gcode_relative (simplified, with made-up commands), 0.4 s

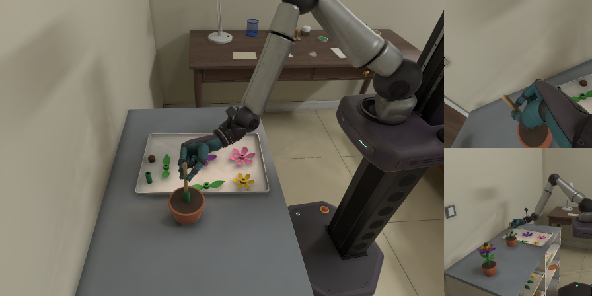R 660 83 972, 43 80 -42, 88 -47 0, 0, tips 14 36 124, 16 54 126, 6 45 63, -10 43 56, -22 42 51. Base. Camera 672 592 1533, -15 -72 -68, -98 19 2

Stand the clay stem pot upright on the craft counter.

G91 G1 X-3.1 Y10.4 Z0.3 A0.1 B0.1 C-15.8 S0.1
M100 (thumb) 1.1 0.6 0.1
